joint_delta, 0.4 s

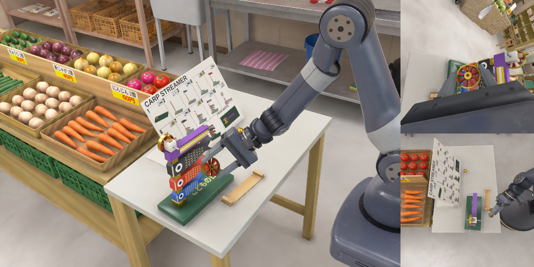R joints -5 33 114 113 36 -35, 516 167 200, 57 60 -55, 59 17 79, 55. Torso joints 487. Base. Camera -28 836 948, 53 -61 -59, -80 -60 -10

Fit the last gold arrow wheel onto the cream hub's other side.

R505461483507498370490 B500500500
